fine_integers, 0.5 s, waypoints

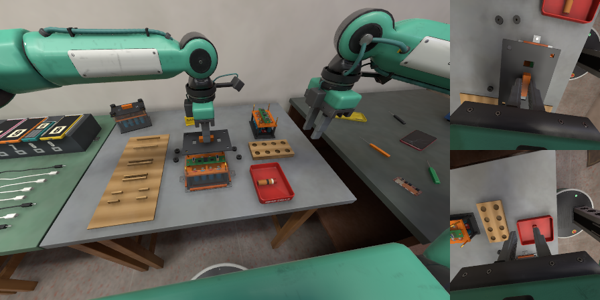R 429 -298 205, 0 0 -100, -100 0 0, 31. L 487 -8 170, 0 0 -100, -100 0 0, 13. Base. Head -8 45. Camera 135 -13 457, 70 -10 -71, -14 -99 0
42870,-29812,20460,22236,-22136,-34,3109,48660,-839,17007,-22156,22230,2,1302,0,0,0,-1443,7793

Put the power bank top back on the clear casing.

42907,-29809,20444,22218,-22268,-55,3109,46368,-1314,14007,-22128,22265,-31,0,17,10,3,-1415,7792
